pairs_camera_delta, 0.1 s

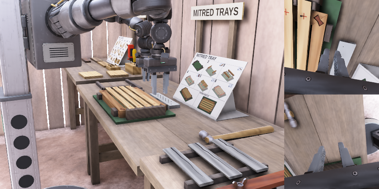R 65 -14 1006, 0 97 26, -94 9 -32, 32. L 23 -89 1582, 0 97 24, 93 -9 36, 13. Base. Camera 434, 0 -97 -26

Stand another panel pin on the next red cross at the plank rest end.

R: position x=-1 y=+0 z=+0 | L: position x=+41 y=+20 z=-8 rotation rx=+0.9 ry=+0.0 rz=+0.0 | base forward=+0 left=+0 turn_left=+0.0
